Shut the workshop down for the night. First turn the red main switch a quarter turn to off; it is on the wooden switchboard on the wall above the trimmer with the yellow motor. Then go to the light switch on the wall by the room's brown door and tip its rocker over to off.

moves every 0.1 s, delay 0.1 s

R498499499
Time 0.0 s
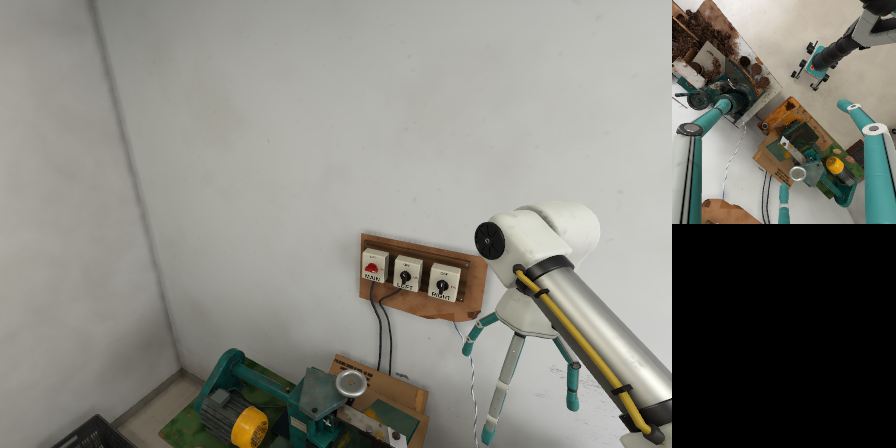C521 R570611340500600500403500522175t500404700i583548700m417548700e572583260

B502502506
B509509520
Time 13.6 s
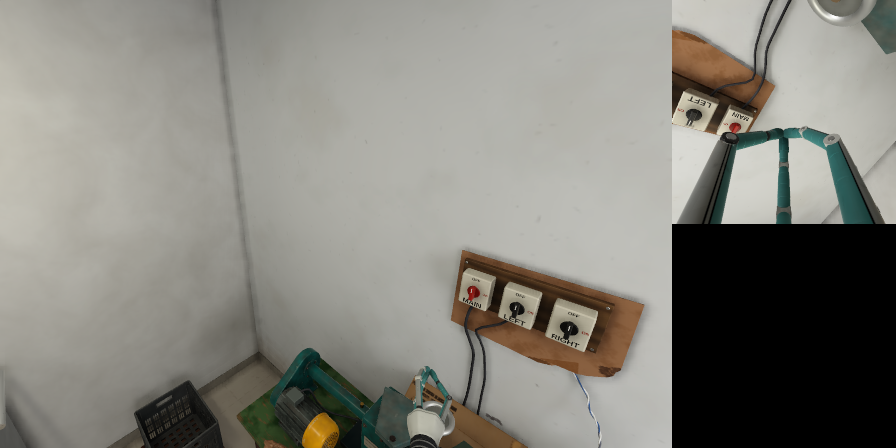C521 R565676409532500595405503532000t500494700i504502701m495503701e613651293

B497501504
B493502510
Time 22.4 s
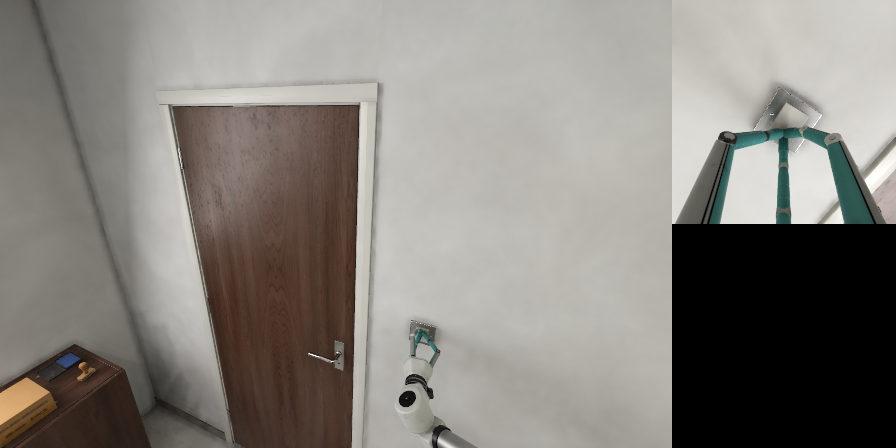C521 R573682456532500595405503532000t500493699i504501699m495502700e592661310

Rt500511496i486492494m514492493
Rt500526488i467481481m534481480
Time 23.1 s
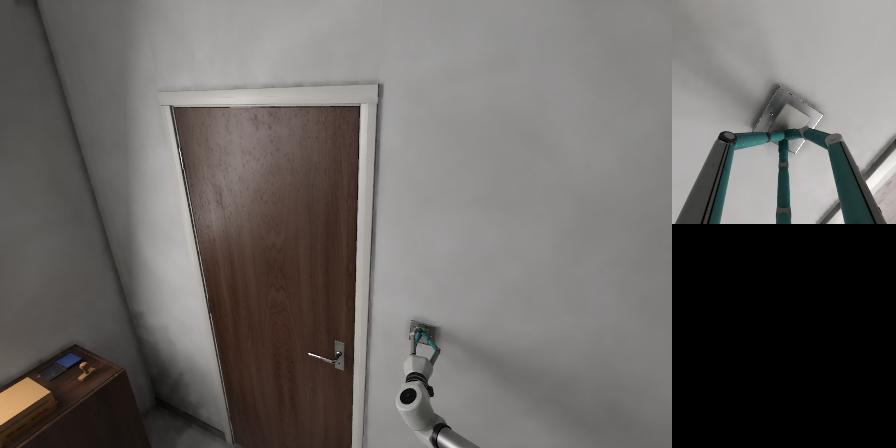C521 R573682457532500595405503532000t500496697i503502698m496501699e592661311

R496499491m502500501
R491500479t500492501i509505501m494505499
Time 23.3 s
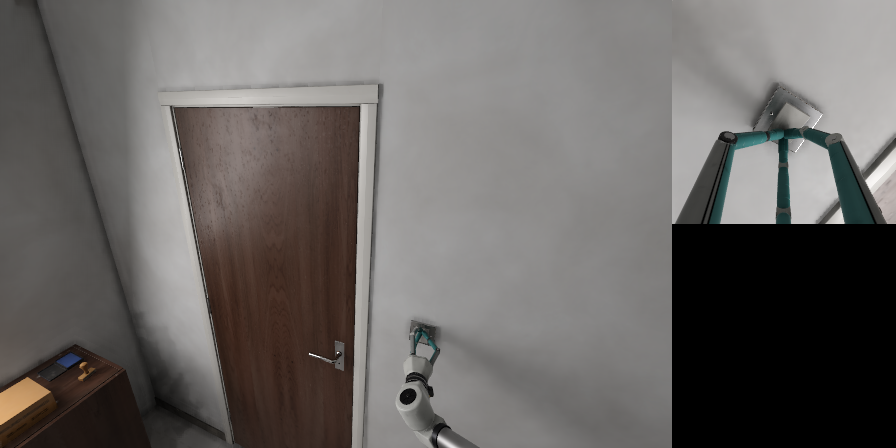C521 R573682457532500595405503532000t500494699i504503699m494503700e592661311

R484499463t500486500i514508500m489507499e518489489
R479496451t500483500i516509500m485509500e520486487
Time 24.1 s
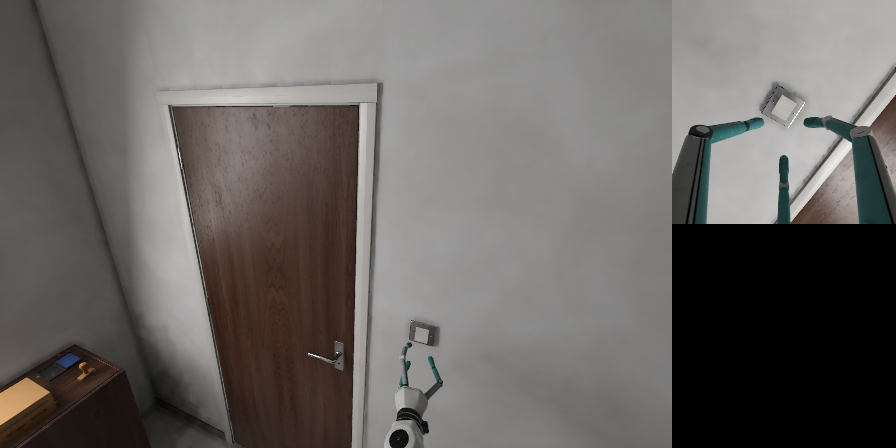C521 R561682428532500595405503532075t500456700i537522700m462522700e603655303

R491499481t500483500i516509500m485509500
R494499488t500483500i515509500m485509500
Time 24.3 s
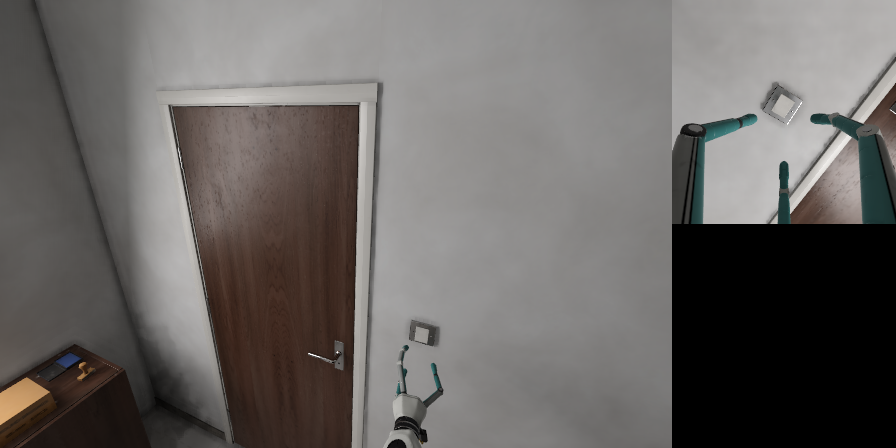C521 R558681422532500595405503532103t500442700i550529700m450529700e604654302

Rt500483499i515508499m485509499
Rt500483499i515508499m485509499
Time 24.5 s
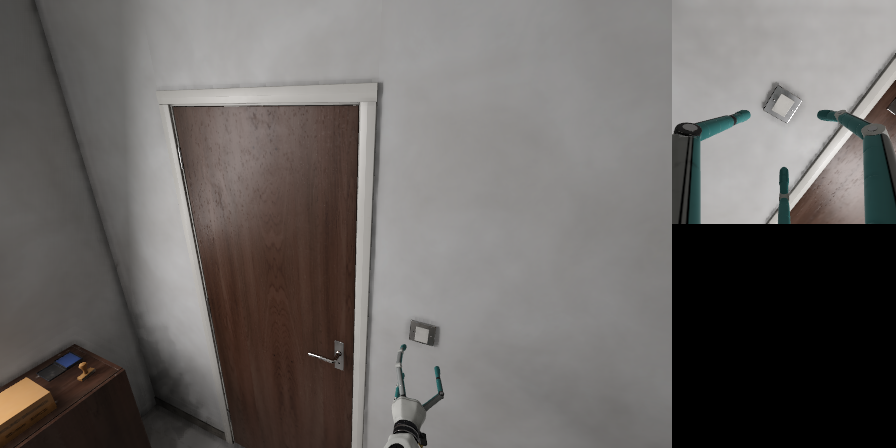C521 R558681421532500595405503532120t500433700i558533700m443533700e604654302

Rt500483500i515509500m485509500
Rt500483500i515509500m485509500
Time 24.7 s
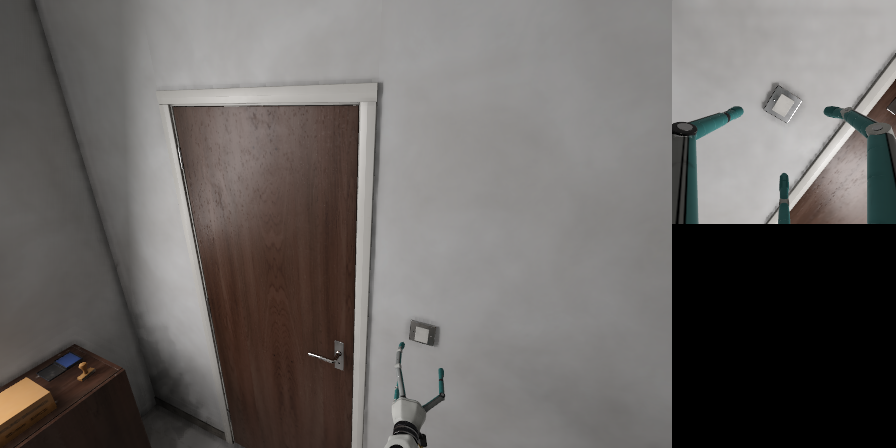C521 R558682421532500595405503532143t500422699i567539700m433539699e604654302

Rt500485500i513508500m486508500
Rt500491500
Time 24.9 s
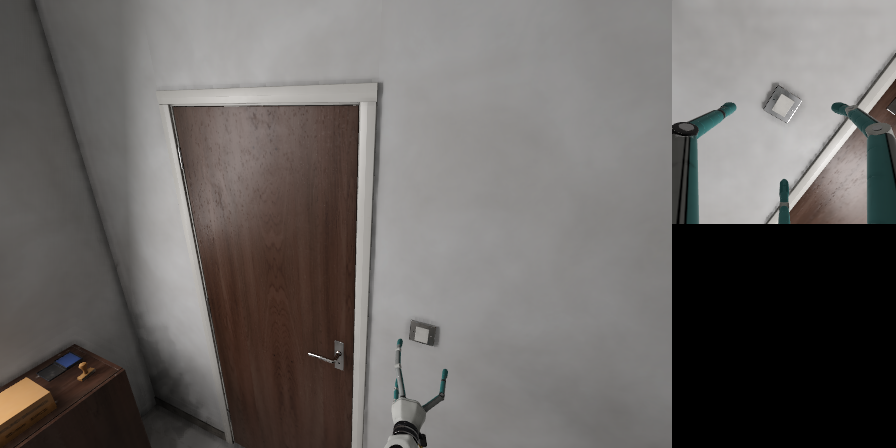C521 R558682421532500595405503532167t500410699i578545700m423545700e604654302

hold
hold
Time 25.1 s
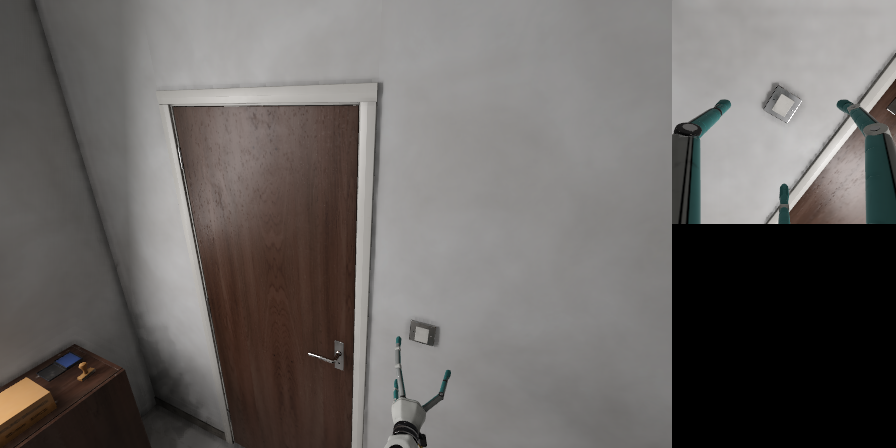C521 R558682421532500595405503532175t500404699i583548699m416549699e604654302

hold
hold
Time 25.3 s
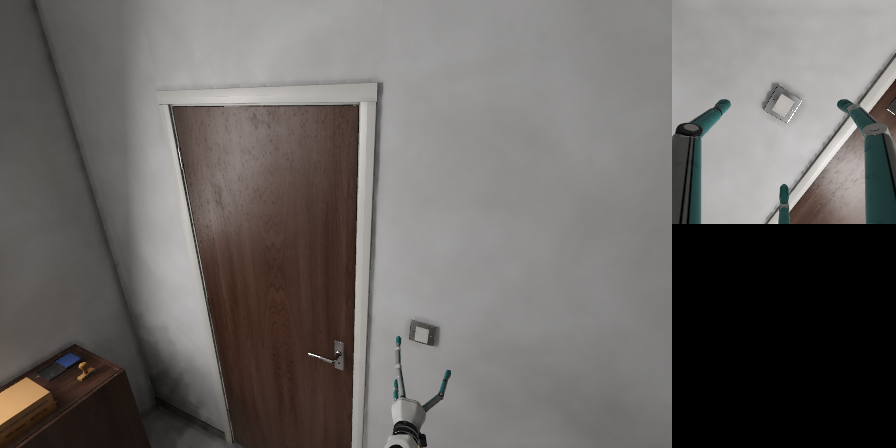C521 R558682421532500595405503532175t500404699i583548700m416549699e604654302

hold
hold
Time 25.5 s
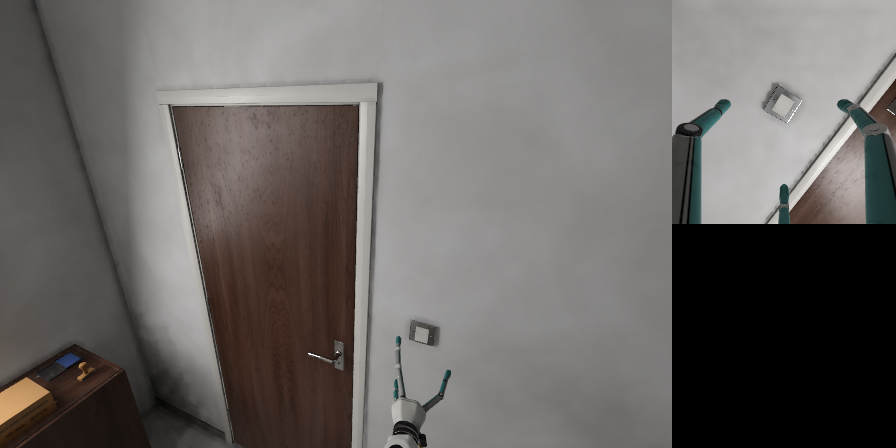C521 R558682421532500595405503532175t500404699i583548700m416549699e604654302

hold
hold
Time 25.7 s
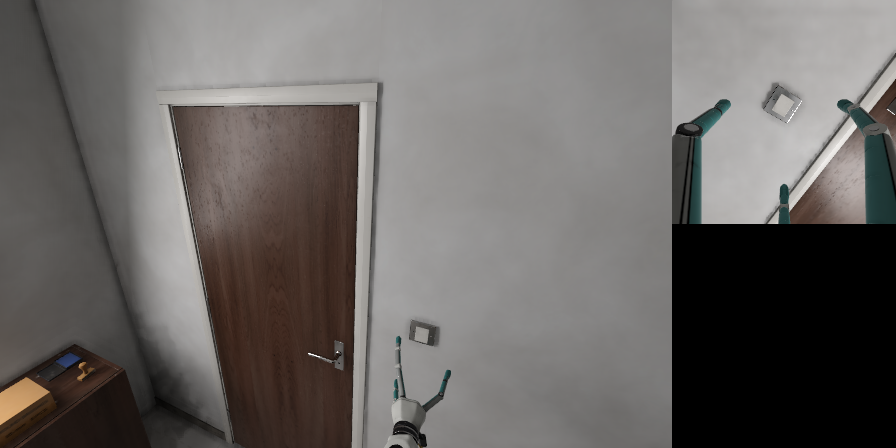C521 R558682421532500595405503532175t500404699i583548700m416549699e604654302

done
